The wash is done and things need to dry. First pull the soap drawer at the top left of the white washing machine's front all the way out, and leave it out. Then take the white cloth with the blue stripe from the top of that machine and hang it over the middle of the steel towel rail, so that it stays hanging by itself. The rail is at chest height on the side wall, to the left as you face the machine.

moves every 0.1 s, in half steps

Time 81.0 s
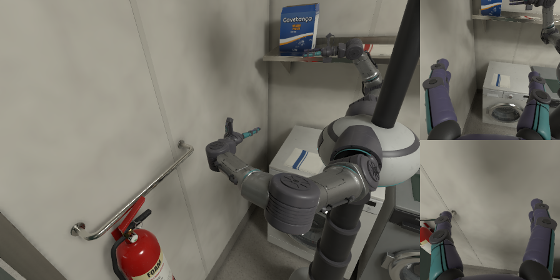C533 R593566494408507539540512591083t500450596i508549597m492549597e664608471 L514591402546507589589503454083t500550596i508451597m492451597e525583318

hold
R497500500
R489506501502498494500
R475518502505494485500
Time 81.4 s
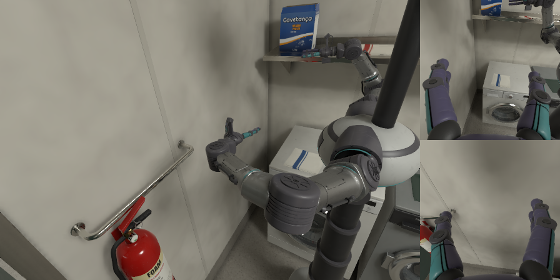C533 R591567495408510538539510592083t500450596i508549597m492549597e664608471 L514591402546507589589503454083t500550596i508451597m492451597e525583318

R459530502507492474500
R443542501510488464500
R431558501514482456500
R422576496517478446500
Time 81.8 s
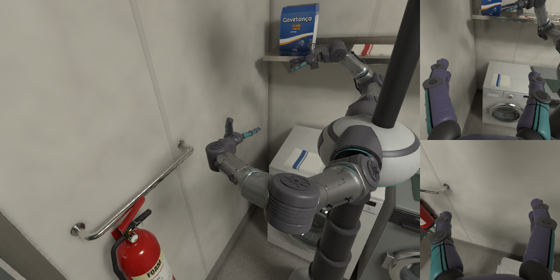C533 R580577495410530531531494595083t500450596i508549597m492549597e659602475 L514591402546507589589503454083t500550596i508451597m492451597e525583318

R418596490520472438500
R418614485522466432500
R426632478524460426500
R440646472527452420500
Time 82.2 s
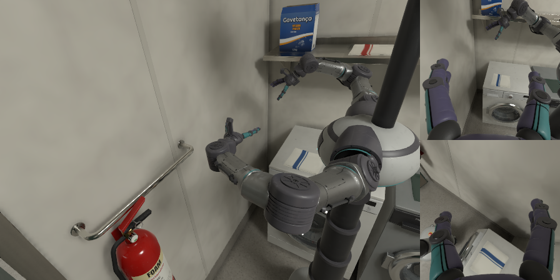C533 R561607490434573517489468594083t500450596i508549597m492549597e645594482 L514591402546507589589503454083t500550596i508451597m492451597e525583318

R458656466528444416500e406474519
R480660462526436414500e400478511
R501660462525430413500e394488503
R521654463525426413500
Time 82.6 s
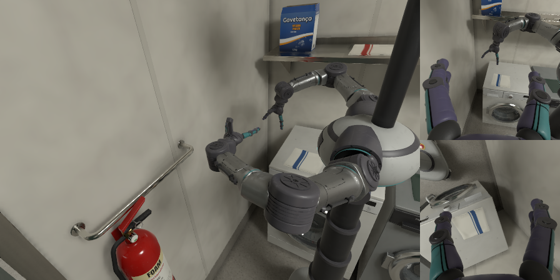C533 R559642482486598515428480566083t500450596i508549597m492549597e623589485 L514591402546507589589503454083t500550596i508451597m492451597e525583318

R539640467522424413500
R551622475519422414500e393522476
R555602482515422415500e397526466
R555582489513424418500e408532460
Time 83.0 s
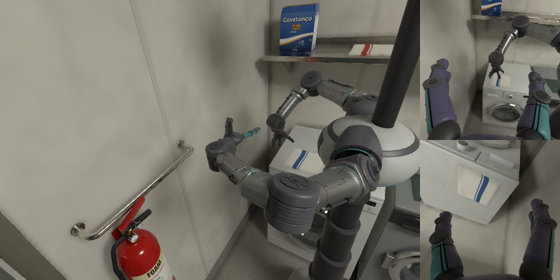C533 R571668478535587535406532513083t500450596i508549597m492549597e599594480 L513591402546507589589503454083t500550596i508451597m492451597e525583318

R551564494511426423500e414540452
R541548498510430427500e427540450
R531536501509436434500e435540447
R520526501510444440500e446540446
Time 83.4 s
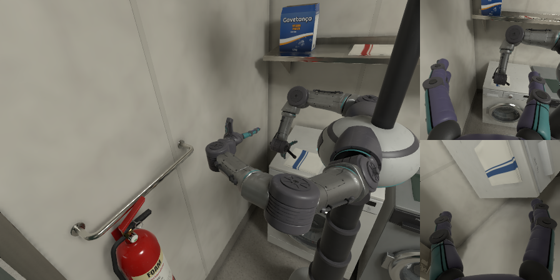C533 R580678478549559564440576476083t500450596i508549597m492549597e582603469 L514591402546507589589503454083t500550596i508451597m492451597e525583318

R510516501509450447500e460538452
R504510498508456454500e467530453
R501508498507464464500e473524458
R497504497506474471500
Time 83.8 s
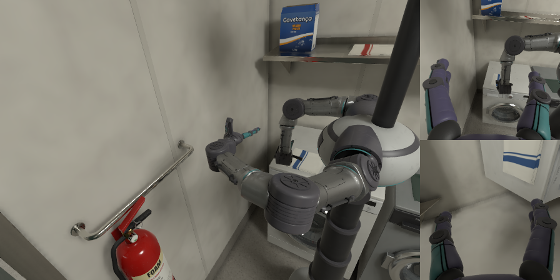C533 R580680478542539582477592468083t500450596i508549597m492549597e575610458 L514591402546507589589503454083t500550596i508451597m492451597e525583318

R496502499504482480500
R497500500504488490500
hold
hold
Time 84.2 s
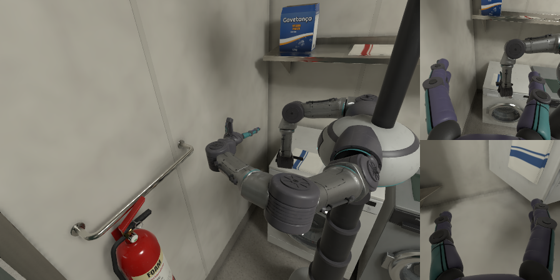C533 R579680478539534586486594469083t500450596i508549597m492549597e573612455 L514591402546507589589503454083t500550596i508451597m492451597e525583318

hold
R500504500 L501502498
R500510500e500510497 L501508498e500510500
R501516498e498516499 L500516500e500518500
R500522500e498524499 L500524500e500526500
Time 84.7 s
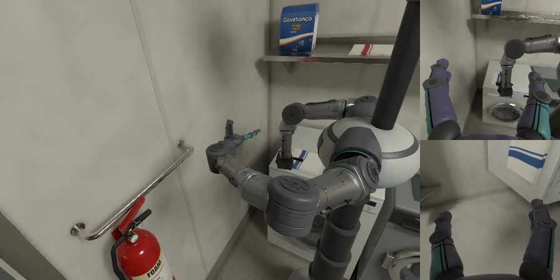C533 R579682478539534586485594469083t500450596i508549597m492549597e573614455 L514593401546507589589503454083t500550596i508451597m492451597e525585318

R500530500e500532500 L500532500e500532500
R500538500e500540500 L502538501e500538500
R502546501e501546498 L502544501e500542500
R502548501e500548497 L500548500e500542500
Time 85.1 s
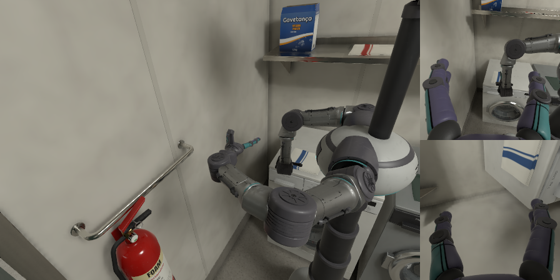C533 R579689478539534586485594469083t500450596i508549597m492549597e573623455 L514600402546507589589503454083t500550596i508451597m492451597e525593318

R500548500e500548497 L501548498e500544500
R501546498e500546500 L501544498e500544500
R501542498e500542500 L500542500e500544500
R500540500e500540500 L502540501e500542500
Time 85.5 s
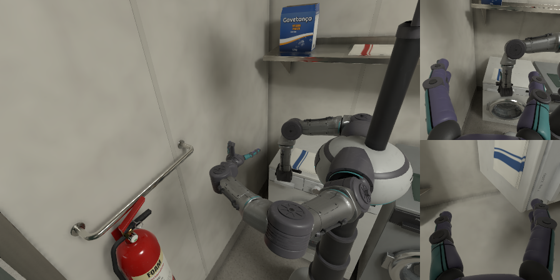C533 R579701478539534586485594469083t500450596i508549597m492549597e573633455 L514612402546507589589503454083t500550596i508451597m492451597e525603318

R500540500e500540500 L500540500e500540500
R500540500e500542500 L500540500e500540500
R500538500e500540500 L500540500e500540500
R500538500e500538500 L501538498e500540500
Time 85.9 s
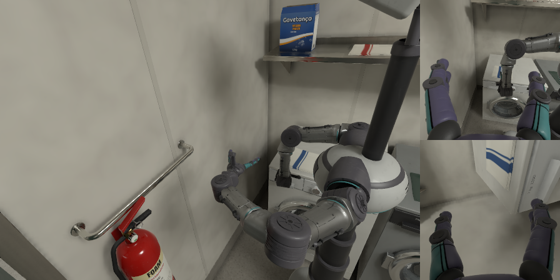C533 R579710478539534586485594469083t500450596i508549597m492549597e573642455 L513621402546507589589503454083t500550596i508451597m492451597e525612318

R500540500e500542500 L501540498e500540500
R501540498e500540500 L502540501e500540500
R501538498e500538500 L502538501e500540500
R500540500e500540500 L500540500e500540500
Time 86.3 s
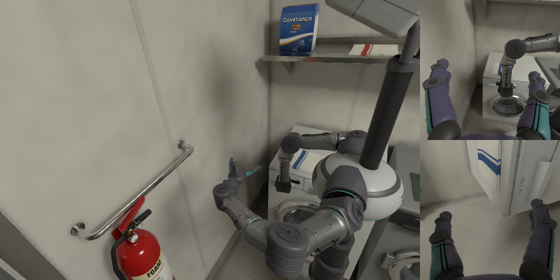C533 R579719478539534586485594469083t500450596i508549597m492549597e573651455 L514630402546507589589503454083t500550596i508451597m492451597e525621318

R500540500e500542500 L500540500e500540500
R500538500e500540500 L500538500e500540500
R500536500e500538500 L501536498e501538498
R502536501e500538500 L501536498e501538498
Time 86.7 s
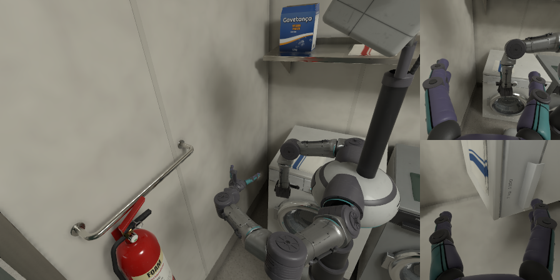C533 R579728478539534586485594469083t500450596i508549597m492549597e573660455 L513639401546507589589503454083t500550596i508451597m492451597e525630318

R502540501e500540500 L502538501e500538500
R500538500e500540500 L500538500e500538500
R500538500e500540500 L500538500e500538500
R501536498e500538500 L500536500e500538500
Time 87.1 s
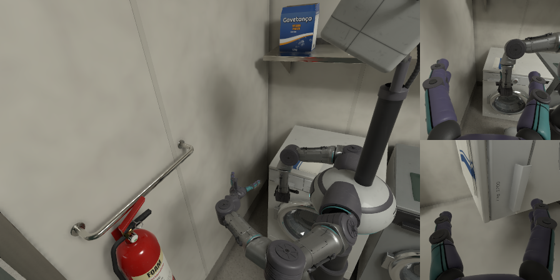C533 R579736478539534586485594469083t500450596i508549597m492549597e573668455 L513647402546507589589503454083t500550596i508451597m492451597e525638318

R501538498e500538500 L502536501e500538500
R500538500e500538500 L500538500e500538500
R500538500e500540500 L501540498e500540500
R500538500e500540500 L501540498e500540500
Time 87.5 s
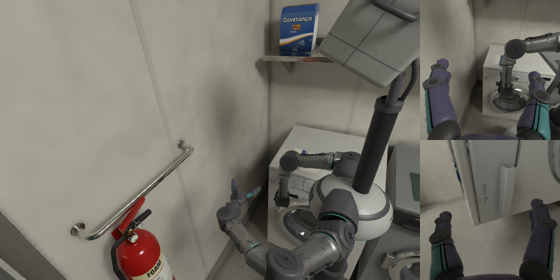C533 R579745478539534586485594469083t500450596i508549597m492549597e573677455 L514656402546507589589503454083t500550596i508451597m492451597e525647318

R500538500e500538500 L500536500e500538500
R500538500e500538500 L500536500e500538500
R500538500e500538500 L502538501e500538500
R500536500e500536500 L502536501e500538500
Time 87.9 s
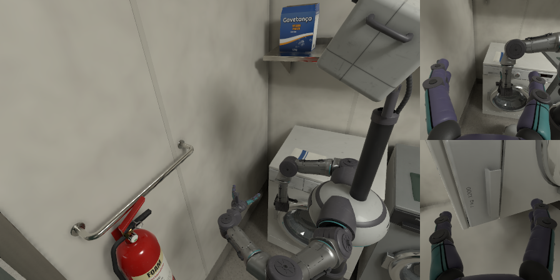C533 R579753478539534586485594469083t500450596i508549597m492549597e573685455 L514664402546507589589503454083t500550596i508451597m492451597e525655318

R502530501e499532502 L500530500e500536500
R502524501e500524503 L500524500e503532500
R500516500e499518502 L501516498e503522500
R500508500 L501508498
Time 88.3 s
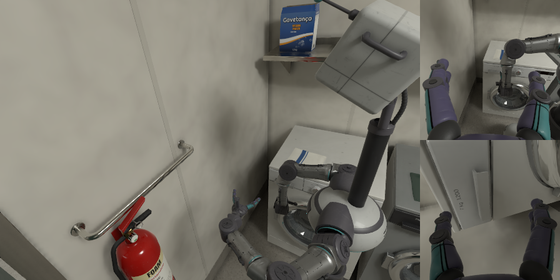C533 R579759478539534586485594469083t500450596i508549597m492549597e573691455 L514670402546507589589503454083t500550596i508451597m492451597e525662318

hold
L500502500
hold
hold
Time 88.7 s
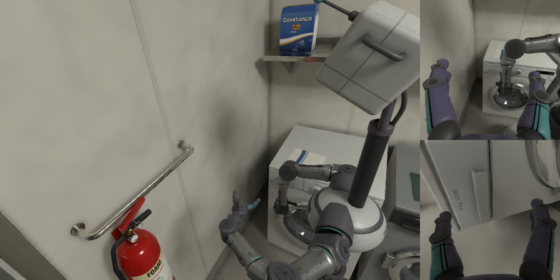C533 R579759478539534586485594469083t500450596i508549597m492549597e573691455 L514670401546507589589503454083t500550596i508451597m492451597e525662318

hold
R502502504t500503500i500497500m500497500
R503502508t500507500i500493500m500493500
R503504515t500510500i500490500m500490500
R504504522498500499500t500511500i500489500m500489500
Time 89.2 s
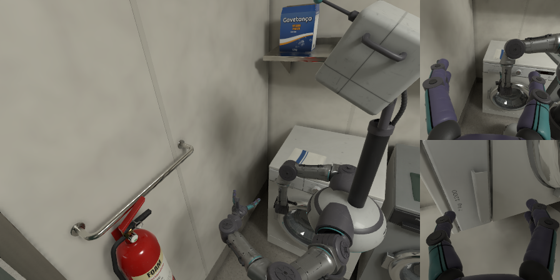C533 R580760480539534586485594469075t500457596i508542597m492542597e573691456 L514670401546507589589503454083t500550596i508451597m492451597e525662318

R505506525t500509500i500489500m500489500
R505506528t500507500i500489500m500489500
R505506528t500506500i500495500m500495500
R505506528t500505500i500496500m500496500
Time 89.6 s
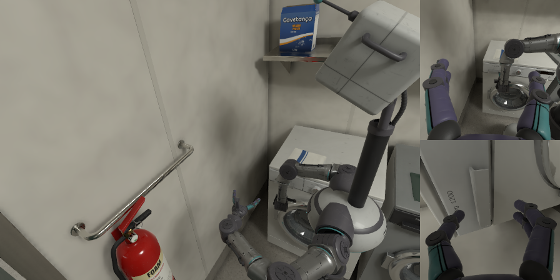C533 R581761486539535585486594468053t500466597i508531597m492531597e575692458 L514670401546507589589503454083t500550596i508451597m492451597e525662318

R505506528t500506500i500497500m500497500
R505504528i500492499m500492499
R506504526501500498500t500497500i500499500m500499500
R507504525t500499500i500499500m500499500
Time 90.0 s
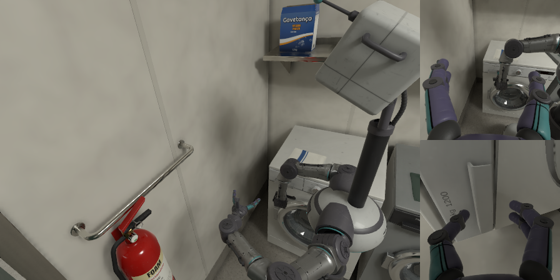C533 R582762492539534585486594469044t500471597i508526597m492526597e576693460 L514670402546507589589503454083t500550596i508451597m492451597e525662318

R509504526t500500499i500499500m500499500
R512502526t500516497i500488498m500488498e514502517
R513502525t500501500i500501500m500501500
R513502522t500503500i500501500m500501500
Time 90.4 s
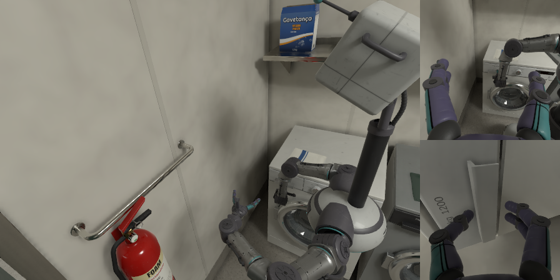C533 R584763498539534586487594469032t500477595i508521596m492521596e579694463 L514670402546507589589503454083t500550596i508451597m492451597e525662318

R510500516t500495501i500507501m500507501
R506500511t500497500
hold
hold
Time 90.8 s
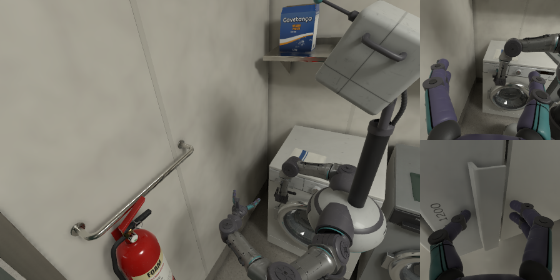C533 R585763501539534586487594469044t500472596i508527597m492527597e580694464 L514670401546507589589503454083t500550596i508451597m492451597e525662318

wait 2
Rt500504500i500497500m500497500
Rt500505500i500495500m500495500
Rt500505500
Rt500505500i500495500m500495500
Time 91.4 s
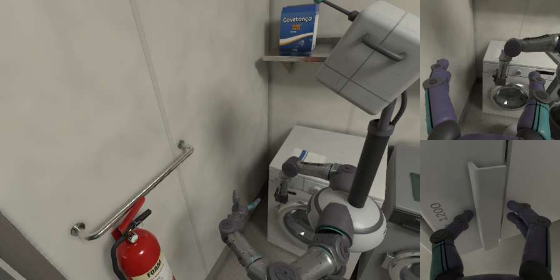C533 R585763501539534586487594469037t500476596i508524597m492524597e580694464 L514670402546507589589503454083t500550596i508451597m492451597e525662318

Rt500505500i500495500m500495500
Rt500505500i500494500m500494500
Rt500505500i500494500m500494500
Rt500505500i500494500m500494500
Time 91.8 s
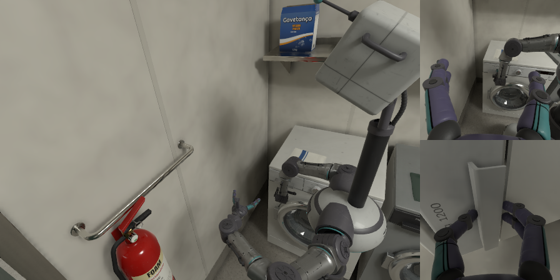C533 R585763501539534586487594469026t500481596i508518597m492518597e580694464 L514670401546507589589503454083t500550596i508451597m492451597e525662318

Rt500501500i500494500m500494500
Ri500494500m500494500
Rt500507498i500495498m500495498
Rt500516495i500490496m500490496
Rt500523490i500484493m500484493
Rt500523489i500483493m500483493
R500500497i500482492m500482492
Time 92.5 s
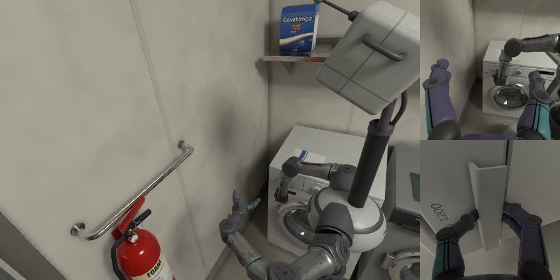C533 R585763501539533586487594469020t500484596i508514597m492515597e580694464 L514670402546507589589503454083t500550596i508451597m492451597e525662318

R495500493
R490500484m500481492
R481500470
R471500457
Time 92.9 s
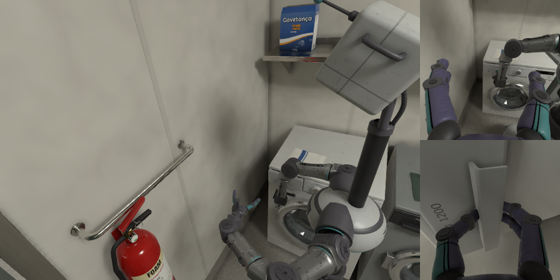C533 R582763496539533586487594469019t500484595i508514597m492515597e578694462 L514670402546507589589503454083t500550596i508451597m492451597e525662318

R462500446
R457500439
R457500436e484512470
R456500435
